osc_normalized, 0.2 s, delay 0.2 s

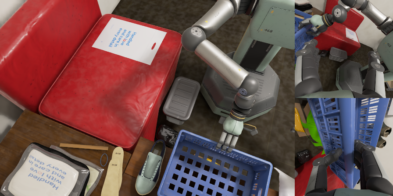R 696 -84 645, 67 -1 -75, 75 0 67, 9, tips 0 -12 143, 23 14 148, 0 14 148, -23 14 148. L 504 139 795, -14 -95 -27, -92 3 38, 126, tips 0 76 145, 23 -74 147, 0 -74 147, -23 -74 147. Camera 1028 -255 1596, -40 -22 -89, -39 92 -5

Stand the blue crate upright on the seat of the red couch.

[-0.045, 0.001, 0.174, -0.003, -0.008, 0.002, 1.00, 0.000, 0.000, 0.000, 0.000, 0.000, 0.000, 0.000, 0.000, 0.000, 0.000, 0.000, 0.000, 0.000, 0.000, 0.000, 0.000, 0.000, 0.000, -1.00, 0.000, 0.000, 0.000, 0.000, 0.000, 0.000, 0.000, 0.000, 0.000, 0.000, 0.000, 0.000]
